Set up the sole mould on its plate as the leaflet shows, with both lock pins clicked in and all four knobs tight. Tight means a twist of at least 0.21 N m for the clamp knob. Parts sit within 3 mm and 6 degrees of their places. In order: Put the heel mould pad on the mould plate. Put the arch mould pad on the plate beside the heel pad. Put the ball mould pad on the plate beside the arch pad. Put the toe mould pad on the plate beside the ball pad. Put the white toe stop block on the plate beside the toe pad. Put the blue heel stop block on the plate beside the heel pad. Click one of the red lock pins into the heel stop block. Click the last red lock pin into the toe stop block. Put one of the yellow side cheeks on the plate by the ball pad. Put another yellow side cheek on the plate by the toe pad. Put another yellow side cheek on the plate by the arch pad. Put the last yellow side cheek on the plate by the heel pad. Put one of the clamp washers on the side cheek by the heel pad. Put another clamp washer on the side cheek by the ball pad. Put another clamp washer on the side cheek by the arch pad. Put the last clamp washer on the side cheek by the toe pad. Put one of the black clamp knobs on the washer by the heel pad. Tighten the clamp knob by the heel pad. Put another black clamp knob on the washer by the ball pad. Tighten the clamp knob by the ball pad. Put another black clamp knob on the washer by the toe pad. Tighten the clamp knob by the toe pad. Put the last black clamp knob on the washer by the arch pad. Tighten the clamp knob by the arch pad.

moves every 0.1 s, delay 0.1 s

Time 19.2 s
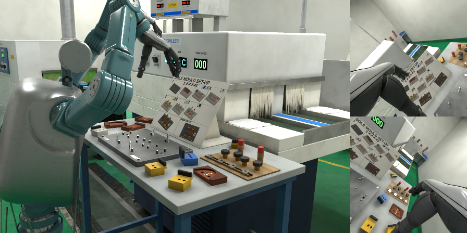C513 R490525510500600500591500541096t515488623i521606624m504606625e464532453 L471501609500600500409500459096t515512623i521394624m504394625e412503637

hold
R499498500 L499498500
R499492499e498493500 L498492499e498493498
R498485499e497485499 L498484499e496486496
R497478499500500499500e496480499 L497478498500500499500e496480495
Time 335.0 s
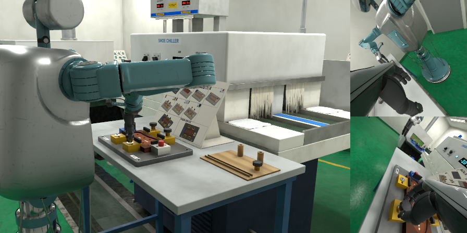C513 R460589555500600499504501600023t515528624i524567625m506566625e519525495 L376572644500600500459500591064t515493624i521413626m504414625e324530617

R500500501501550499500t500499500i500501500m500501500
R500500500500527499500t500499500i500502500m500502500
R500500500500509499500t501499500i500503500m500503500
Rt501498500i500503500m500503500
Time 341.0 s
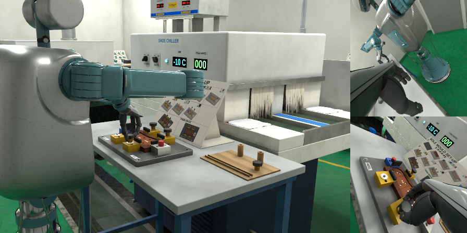C513 R459589556499600500556500583027t512525624i524568625m506568625e513535506 L376572645500600500459500591064t515493624i521413626m504414625e324530617

Rt502495500i500505500m500505500
Rt502494500
Rt502495500i500503500m500503500
Rt501498500i500502500
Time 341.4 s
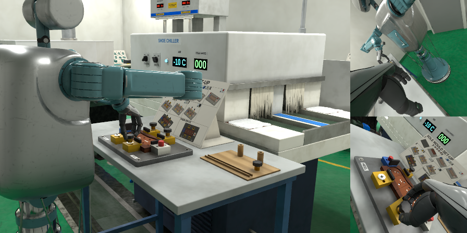C513 R459589556500600500557500582036t514521624i524572625m506572625e513535507 L376572645500600500459500591064t515493624i521413626m504414625e324530617

R501501500500482500500e508492482
R501501500500458500500
R501500499500445500500
R501500499500443500500m500501500e514479453
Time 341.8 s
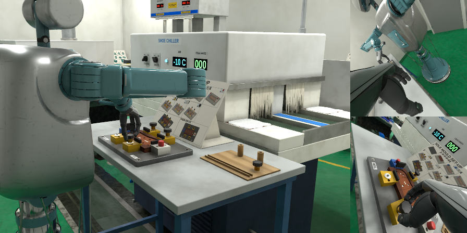C513 R460589556500600499522501598038t515520624i524574625m506573625e519530493 L376572645500600500459500591064t515493624i521413626m504414625e324530617

R500499501500448500500e508471470
R500498502501456501500
R501499501501462501500
R501499501500465501500
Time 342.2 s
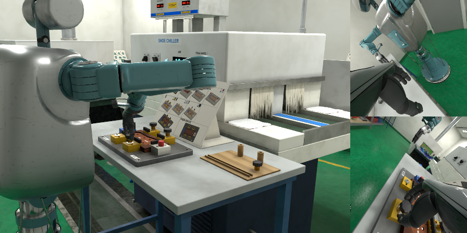C513 R460589556501600499453501588039t515520624i524574625m506574625e521520486 L376572645500600500459500591064t515493624i521413626m504414625e324530617

R501500501500466501500
R500500502500466501500e498501511
R500500501500466500500
R499500500500461500500
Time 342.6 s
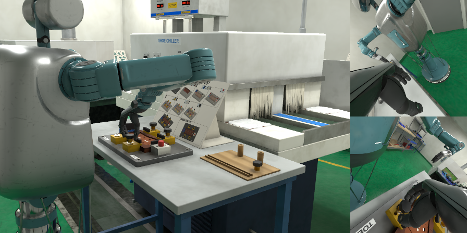C513 R460589556501600500417501555039t515520624i524574625m506574625e520520490 L376572644500600500459500591064t515493624i521413626m504414625e324530617

R499500500500450500500e492519530
R499500501500442501500
R499500501500439501500e480511548
R499500500500438500500
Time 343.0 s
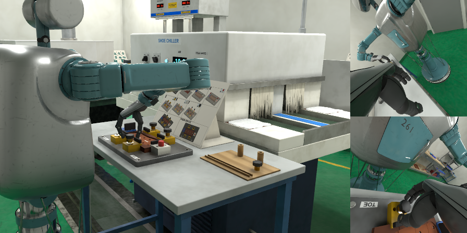C513 R460589556500600500401500485039t515520624i524574625m506574625e514527505 L376572644500600500459500591064t515493624i521413626m504414625e324530617

R499500500500438499500e472501547
R499500500500439499500
R500500500500439498500e470496537
R500500500501439498500t500505500i500495500m500496500
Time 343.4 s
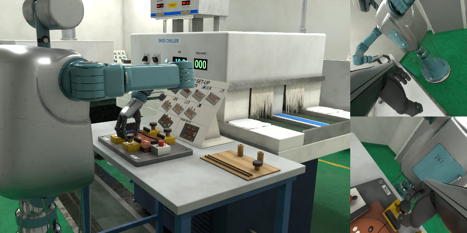C513 R459589556498600500450499413039t515520624i524574625m506574625e502528522 L376572645499600500459500591064t515493624i521413626m504414625e324530617

R500500500501438499500t500510500m500490500e475491525
R500501500500448499500t500504500i500495500e479485519
R500501500500469498500t500504500i500495500m500496500e487482510
R501500500t500499500i500498500m500501500
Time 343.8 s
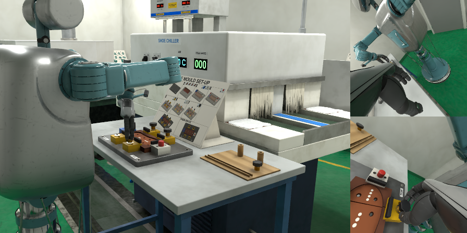C513 R459589556499600499526500403027t515526624i524569625m506566625e494523530 L376572644500600500459500591064t515493624i521413626m504414625e324530617

R502500501501501499500t501506499i499497499m500498499
R502500501500515500500t501513497i499494498m500494498
R501500501500537500500t502517495i499492498m500491497e512504490
R501500501500555500500t503517495i499492498m499490497
